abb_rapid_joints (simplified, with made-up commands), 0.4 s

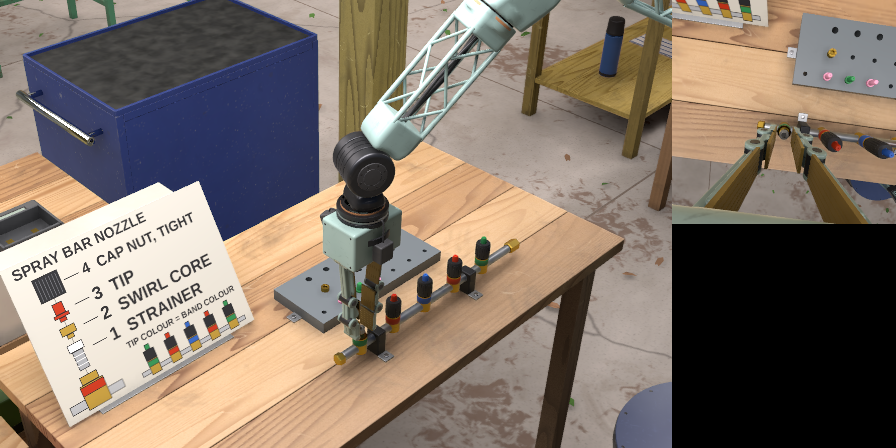R joints -20 58 80 0 42 64, 894 321 101, 0 0 -100, -69 -72 0, 29. Torso joints 249. Base. Camera 890 1667 1248, 3 -82 -57, -100 -4 0
MoveAbsJ [-20.4,58.2,80.2,0.0,41.6,64.3], v10, fine, tool0;
g_MoveTo 29.5;
Set_torso [249.2];
Set_base [0.0,0.0,0.0];

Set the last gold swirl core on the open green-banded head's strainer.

MoveAbsJ [-19.2,56.9,80.1,0.1,43.1,63.0], v80, fine, tool0;
Set_base [-0.1,-0.1,0.0];
